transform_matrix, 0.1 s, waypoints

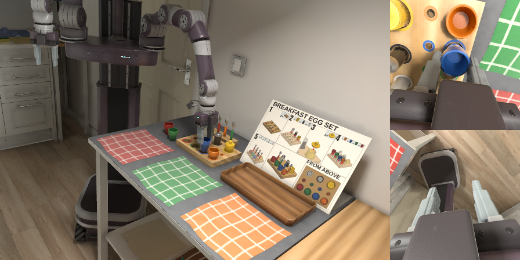R 327 -221 1116, 0 1 -100, 0 -100 -1, 55. L 463 453 886, 8 6 -100, 61 -79 0, 44. Base. Camera 1655 275 1474, -90 10 -42, 6 99 11
right matrix: 1.000 0.003 -0.002 0.327 0.003 -1.000 0.007 -0.221 -0.002 -0.007 -1.000 1.116; gripper: 0.055
left matrix: 0.789 0.609 0.076 0.463 0.606 -0.793 0.064 0.453 0.099 -0.004 -0.995 0.886; gripper: 0.044
base: 0.000 0.000 0.000

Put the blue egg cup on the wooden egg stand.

left matrix: 0.789 0.609 0.076 0.463 0.606 -0.793 0.064 0.452 0.099 -0.004 -0.995 0.882; gripper: 0.034
